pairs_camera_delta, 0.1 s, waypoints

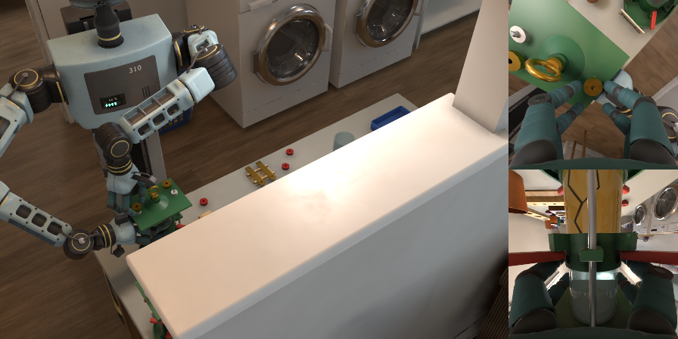R -258 133 1544, 81 -25 52, -56 -58 59, 68, tips 19 -42 131, 19 43 131, -19 38 131, -19 -38 131. L -318 89 1469, 2 70 71, -35 67 -65, 28, tips 19 22 131, 19 -22 131, -19 -22 131, -19 22 131. Base. Camera 1343, -2 -70 -71

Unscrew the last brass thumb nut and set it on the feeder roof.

R: position x=+1 y=+1 z=+0 rotation rx=+0.5 ry=+0.3 rz=-0.1 grip=-14 thumb thumb_x=-1 thumb_y=+34 thumb_z=-6 index index_x=+3 index_y=-49 index_z=-18 middle middle_x=+3 middle_y=-47 middle_z=-19 ring ring_x=+3 ring_y=+46 ring_z=-16 | L: position x=+1 y=-2 z=+2 rotation rx=+0.2 ry=+5.3 rz=+5.4 grip=-5 thumb thumb_x=+0 thumb_y=-2 thumb_z=+0 index index_x=+0 index_y=+3 index_z=+0 middle middle_x=+0 middle_y=+3 middle_z=+0 ring ring_x=+0 ring_y=-3 ring_z=+0 | base forward=+0 left=+0 turn_left=+0.0
